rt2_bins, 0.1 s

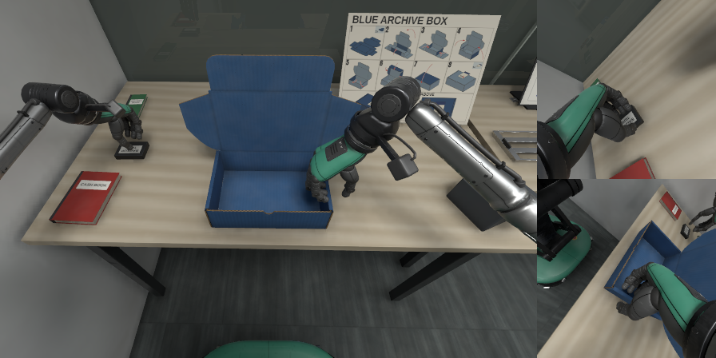R 427 -136 868, 1 -29 -96, 0 96 -29, 27, tips 15 26 125, 21 68 125, 4 68 125, -12 68 122, -27 70 109. L 626 361 832, -1 0 -100, -99 15 1, 27, tips 15 -26 124, 21 -67 125, 4 -67 125, -12 -68 122, -28 -70 109. Base. Head 0 45. Camera 132 0 1293, 62 0 -79, 0 -100 0

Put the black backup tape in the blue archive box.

0 128 128 128 128 128 128 185 128 128 128 128 128 128 128 128 128 128 128 128 128 128 128 132 132 127 128 127 134 185 128 128 128 128 128 128 128 128 128 128 128 128 128 128 128 128 128 128 128 128
